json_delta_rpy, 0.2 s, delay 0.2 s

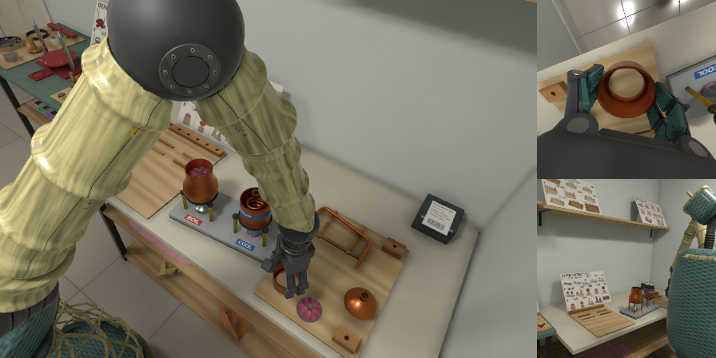R 449 -579 112, 0 0 -100, 69 73 0, 78. Base. Camera 30 -694 913, 63 28 -72, 46 -89 5

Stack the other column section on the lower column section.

{"arm": {"position": {"x": 9.1, "y": 23.1, "z": 39.9}, "grip": 0.60}}
